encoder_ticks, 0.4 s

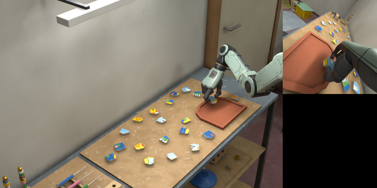R joints 35 35 61 35 -112 -111, 571 -222 51, 0 1 -100, 9 100 1, 21, tips 23 28 129, 23 83 131, 8 54 76, -14 52 67. Torso joints 677. Base. Camera -359 1302 1227, 58 -61 -54, -74 -68 -2
2445,2446,2743,2444,769,789,21,23,28,129,23,83,131,8,54,76,-14,52,67,677,0,0,2048

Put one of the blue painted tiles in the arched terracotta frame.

2441,2458,2717,2435,774,771,6,21,33,127,24,76,128,8,54,76,-14,52,67,677,0,0,2048
